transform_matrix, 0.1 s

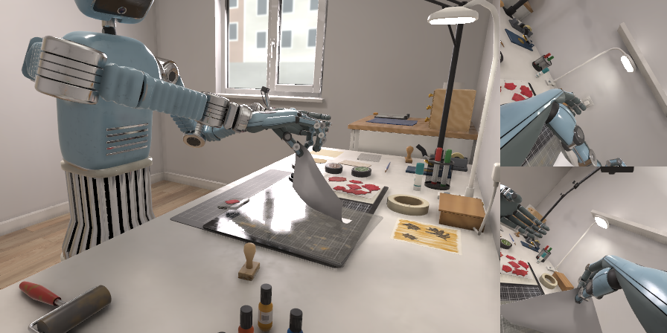R 608 103 202, 33 27 -91, 71 57 42, 8, tips 19 81 126, 24 93 123, 6 118 127, -11 118 122, -27 121 106. L 529 323 258, 42 -90 14, -90 -40 15, 108, tips 16 -23 126, 25 -155 127, 7 -155 127, -11 -156 122, -28 -156 103. Camera 898 -661 371, -48 84 -26, 87 50 2
right matrix: -0.626 0.707 0.330 0.608 0.780 0.567 0.266 0.103 0.001 0.424 -0.906 0.202; gripper: 0.008; thumb: 0.019 0.081 0.126; index: 0.024 0.093 0.123; middle: 0.006 0.118 0.127; ring: -0.011 0.118 0.122; little: -0.027 0.121 0.106
left matrix: 0.080 -0.903 0.421 0.529 0.190 -0.401 -0.896 0.323 0.979 0.151 0.140 0.258; gripper: 0.108; thumb: 0.016 -0.023 0.126; index: 0.025 -0.155 0.127; middle: 0.007 -0.155 0.127; ring: -0.011 -0.156 0.122; little: -0.028 -0.156 0.103

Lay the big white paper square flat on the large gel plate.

right matrix: -0.620 0.707 0.342 0.588 0.785 0.554 0.277 0.087 0.007 0.440 -0.898 0.165; gripper: 0.000; thumb: 0.020 0.087 0.124; index: 0.023 0.087 0.121; middle: 0.006 0.117 0.127
left matrix: 0.079 -0.903 0.422 0.528 0.190 -0.402 -0.896 0.323 0.979 0.151 0.140 0.258
